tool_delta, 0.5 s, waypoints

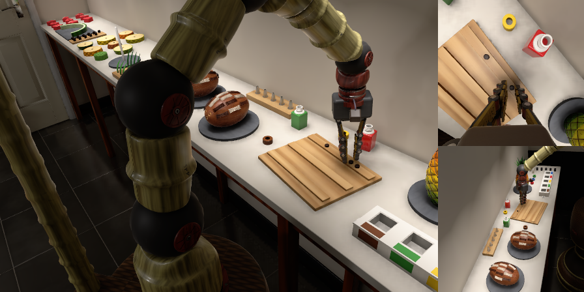R 298 609 821, 7 100 -1, 99 -7 -15, 18. Base. Camera 1510, -6 55 83, 99 11 0

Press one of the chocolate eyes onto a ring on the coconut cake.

R499500511 B500500500
